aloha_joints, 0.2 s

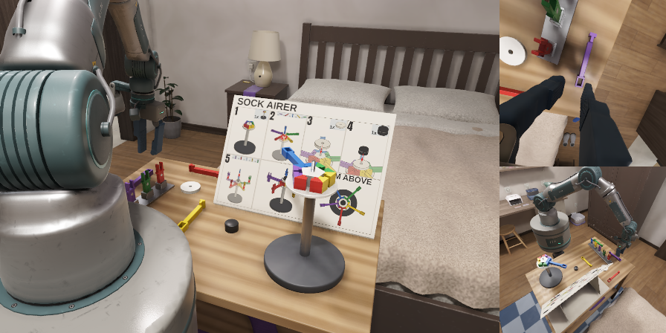R joints -46 57 80 9 42 19, 450 481 98, -5 9 -99, -35 93 10, 31. Torso joints 249. Camera -121 -410 543, 69 58 -44, 65 -76 1
[-0.808, 1.002, 1.398, 0.152, 0.729, 0.340, 0.34, 0.249]

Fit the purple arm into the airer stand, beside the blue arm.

[-0.818, 1.074, 1.341, 0.170, 0.709, 0.305, 0.34, 0.249]
